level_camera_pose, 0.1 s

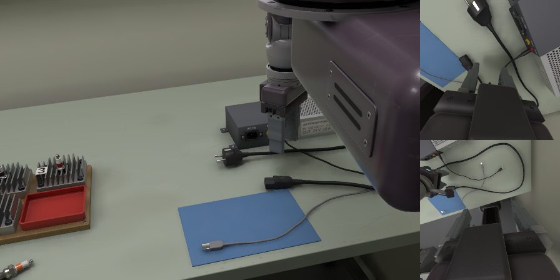R 338 176 703, 0 100 0, 100 0 8, 94. L 120 426 755, 0 100 0, 58 0 81, 48. Camera 494, -3 48 87, 100 6 0
R585544426500600500600500508094 L530607439500600500558500581048

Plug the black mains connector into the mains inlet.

L529609431501600500529500596048
